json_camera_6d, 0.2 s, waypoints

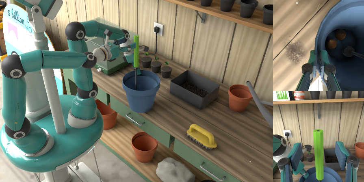R -40 -227 1302, 71 -42 57, 71 42 -57, 64. L 12 -113 1591, 36 77 52, -6 58 -81, 5. Camera 1938, 0 -80 -60
{"right": {"position": [-0.040, -0.227, 1.302], "rotation": [0.004, -0.806, -0.592, 0.707, 0.421, -0.569], "gripper": 0.064}, "left": {"position": [0.012, -0.113, 1.591], "rotation": [0.929, -0.264, -0.258, -0.061, 0.581, -0.812], "gripper": 0.005}}

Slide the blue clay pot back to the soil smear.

{"right": {"position": [-0.064, -0.202, 1.275], "rotation": [0.001, -0.802, -0.597, 0.714, 0.419, -0.562], "gripper": 0.064}, "left": {"position": [0.014, -0.114, 1.592], "rotation": [0.928, -0.279, -0.248, -0.045, 0.577, -0.816], "gripper": 0.000}}
